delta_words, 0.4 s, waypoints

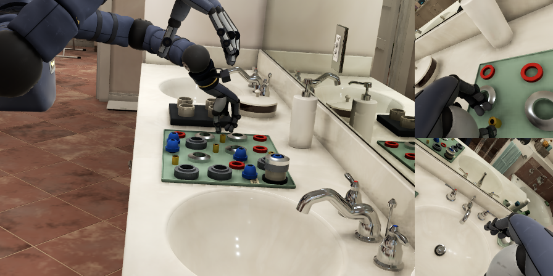R -6 162 1023, 0 100 0, 100 0 -1, 96, tips 15 -12 123, 21 106 124, 4 106 125, -13 107 122, -28 104 102. L 82 450 1579, 0 100 0, -79 0 -62, 22, tips 15 -28 125, 23 -66 125, 6 -65 125, -10 -40 66, -22 -39 59. Base. Camera 497, 2 29 96, 100 -8 0

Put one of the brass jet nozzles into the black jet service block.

R left 1 up 1 away 1 L left 1 down 18 tipaway 0 open 1t500500500i500500500m500500500r500500500l501500499 B500500500
